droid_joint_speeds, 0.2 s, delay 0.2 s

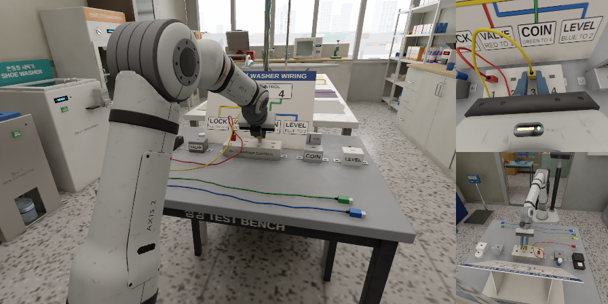R joints 19 20 94 22 23 -28, 712 -190 79, 71 -9 -70, -13 -99 0, 17. Torso joints 217. Camera -117 -192 373, 91 13 -40, 12 -99 -3

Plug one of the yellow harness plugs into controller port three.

[0.00, 0.03, 0.04, 0.06, -0.06, -0.06, 1.00, 0.000]
